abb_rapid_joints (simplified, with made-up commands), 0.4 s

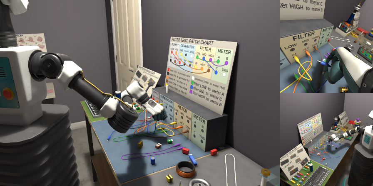R joints -12 52 110 11 -106 137, 316 -566 122, 26 -17 -95, -52 -85 1, 1, tips 18 35 106, 19 56 108, 7 46 62, -10 43 56, -22 42 51. Torso joints 446. Base. Camera -745 -665 637, 93 18 -32, 18 -98 -3
MoveAbsJ [-12.1,52.2,109.6,11.5,-106.0,137.0], v10, fine, tool0;
g_MoveTo 0.9;
Set_thumb [18.2,34.6,105.9];
Set_index [18.8,55.6,108.0];
Set_middle [6.5,45.5,62.5];
Set_ring [-10.2,43.0,55.9];
Set_little [-21.7,41.7,50.7];
Set_torso [445.7];
Set_base [0.0,0.0,0.0];

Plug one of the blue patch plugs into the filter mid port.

MoveAbsJ [4.8,47.9,90.0,16.4,-107.2,144.4], v200, fine, tool0;
g_MoveTo 0.1;
Set_thumb [20.1,47.7,98.8];
Set_index [21.8,42.6,100.0];
Set_middle [6.5,45.4,62.8];
Set_ring [-10.8,42.6,55.5];
Set_little [-21.2,41.7,50.7];
